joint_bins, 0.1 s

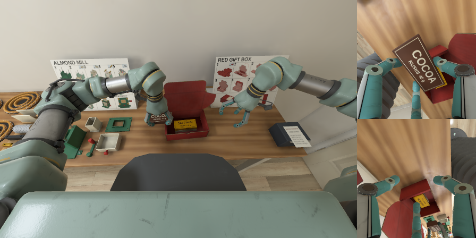R joints 82 59 -86 114 -116 97 74, 434 -257 152, -3 21 -98, -66 73 18, 80, tips 0 -49 146, 41 24 146, -41 24 146. L joints 75 27 -78 115 -143 125 48, 423 88 141, -1 1 -100, 99 11 -1, 68, tips 0 47 147, 34 -21 147, -33 -20 146. Torso joints 411. Base. Head 0 55. Camera 99 -1 615, 57 0 -82, 0 -100 0

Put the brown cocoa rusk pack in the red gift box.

128 128 128 128 128 128 128 144 128 128 128 128 128 128 128 128 128 129 114 126 114 127 126 130 94 128 128 128 128 128 128 128 128 128 128 128 128 128 128 128
